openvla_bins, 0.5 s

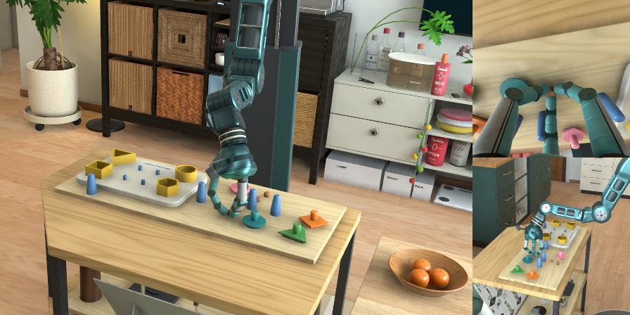R -12 119 1348, -7 93 37, -47 -36 81, 10, tips 0 -13 152, 12 7 152, -12 7 152. Base. Camera 647, 7 -92 -38

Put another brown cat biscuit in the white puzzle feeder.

112 80 126 79 129 135 0 128 128 128 128 128 128 128 128 128 128 128 128
